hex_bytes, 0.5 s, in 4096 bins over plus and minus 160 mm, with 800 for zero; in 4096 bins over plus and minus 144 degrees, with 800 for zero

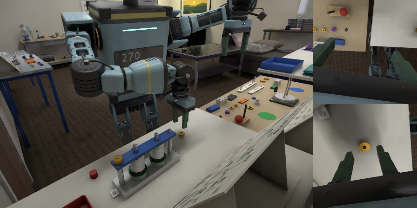R 80 393 616, 0 100 0, -56 -1 83, 45. L 326 149 781, 0 100 0, -86 0 -51, 110. Base. Camera 462, -2 45 90, 100 4 0

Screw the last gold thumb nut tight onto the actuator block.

7A181885E7FE8027A9960800800800800800800000800800800
